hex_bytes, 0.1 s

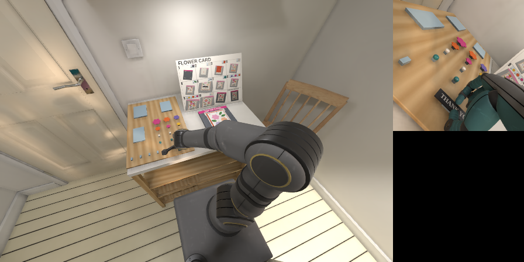R -92 562 373, 0 100 0, -31 0 95, 6, tips 15 25 91, 16 49 92, 6 37 55. Base. Head -18 50. Camera 579, 0 77 64, 100 0 0

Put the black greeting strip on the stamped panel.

7DF8047C9800800800FFF800800800800800800800800800800800800800800
